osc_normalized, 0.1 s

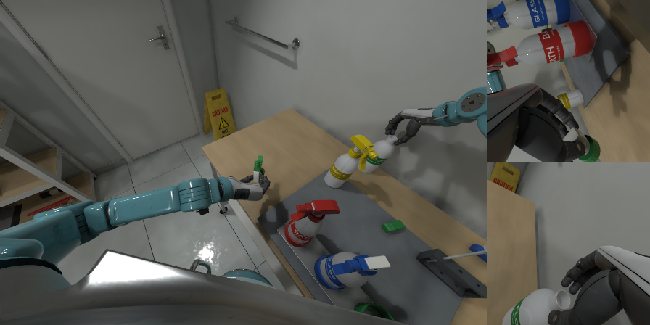R 654 -422 1003, 1 0 -100, 99 12 1, 37, tips 15 20 124, 21 72 125, 4 72 125. L 417 28 944, 85 -16 -50, 18 98 -1, 13, tips 14 -30 124, 21 -60 124, 3 -55 126. Base. Camera 128 15 1397, 61 12 -78, 20 -98 0

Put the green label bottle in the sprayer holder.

[-0.001, 0.000, -0.009, 0.000, 0.000, 0.000, 0.37, 0.000, 0.009, 0.000, 0.000, -0.010, 0.000, 0.000, -0.011, 0.000, 0.000, 0.000, 0.000, 0.000, 0.000, 0.000, 1.00, 0.000, 0.000, 0.000, 0.000, 0.000, 0.000, 0.000, 0.000, 0.000, 0.000, 0.000, 0.000]
